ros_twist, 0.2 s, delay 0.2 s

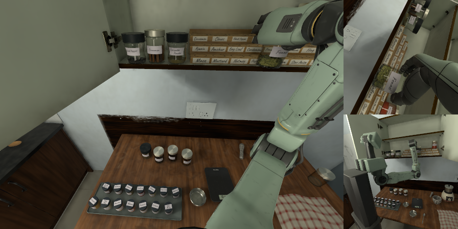R 665 -89 840, 92 -29 -25, 32 94 8, 70, tips 20 12 149, 28 100 150, 6 101 150, -16 104 146. Base. Head 24 38. Camera 109 35 904, 72 32 -62, 40 -92 0

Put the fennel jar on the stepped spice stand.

twist: {linear: {x: 0.190, y: -0.055, z: 0.093}, angular: {x: -0.04, y: -0.09, z: -0.12}}
gripper: {position: 0.054}
thumb: {thumb_x: 0.000, thumb_y: 0.000, thumb_z: 0.000}
index: {index_x: 0.000, index_y: 0.000, index_z: 0.000}
middle: {middle_x: 0.000, middle_y: 0.000, middle_z: 0.000}
ring: {ring_x: 0.000, ring_y: 0.000, ring_z: 0.000}
cmd_vel: {linear: {x: 0.000, y: 0.000}, angular: {z: 0.00}}
head: {pan: 0.00, tilt: 0.00}
